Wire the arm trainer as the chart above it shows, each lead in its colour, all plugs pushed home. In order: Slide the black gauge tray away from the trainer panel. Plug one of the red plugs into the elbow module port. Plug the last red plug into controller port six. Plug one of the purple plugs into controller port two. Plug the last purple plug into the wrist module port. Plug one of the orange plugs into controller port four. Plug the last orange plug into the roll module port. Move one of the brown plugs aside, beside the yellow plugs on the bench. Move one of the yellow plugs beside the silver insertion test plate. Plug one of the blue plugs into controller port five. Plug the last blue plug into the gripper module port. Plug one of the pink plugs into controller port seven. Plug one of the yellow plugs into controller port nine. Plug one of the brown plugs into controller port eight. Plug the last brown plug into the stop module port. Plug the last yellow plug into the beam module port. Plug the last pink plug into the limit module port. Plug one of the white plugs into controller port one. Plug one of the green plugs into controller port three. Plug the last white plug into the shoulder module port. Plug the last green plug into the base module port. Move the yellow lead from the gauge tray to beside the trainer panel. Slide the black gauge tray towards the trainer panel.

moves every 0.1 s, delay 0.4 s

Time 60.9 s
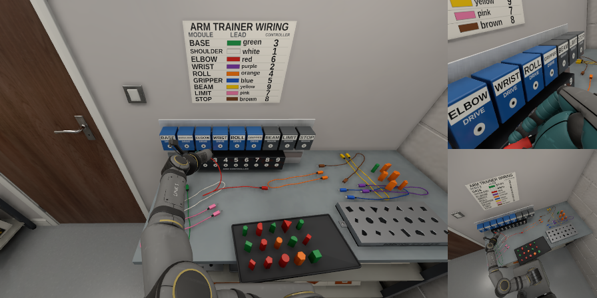C540 R478617384478559578596500527000t498532602i514542604m505538553e482584264

R500504520t515513498i501492497
hold
Rt515513498
hold
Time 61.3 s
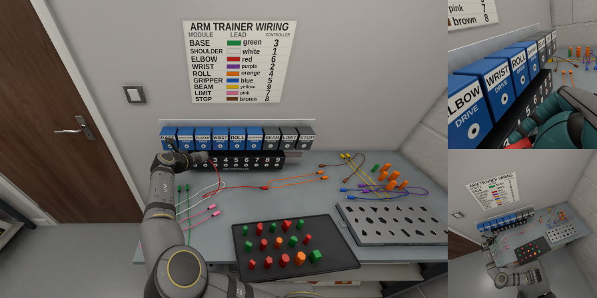C540 R478622388495559581600500506000t498532602i515541604m505538553e480592273

hold
hold
hold
hold
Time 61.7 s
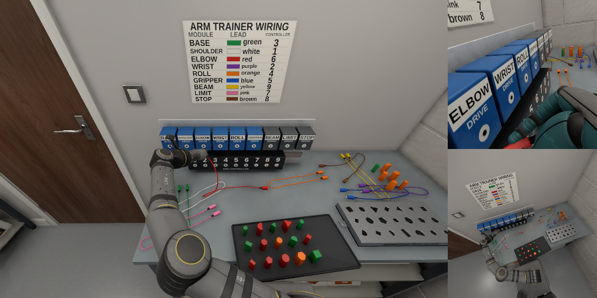C540 R478623393500559581600500501000t498531602i514541605m505538553e481596281

R499503494
R498508488t515512498i501494497
R495518487498497500500t515511499e496499486
R493527490497495500500t514510499i501495498e496501489
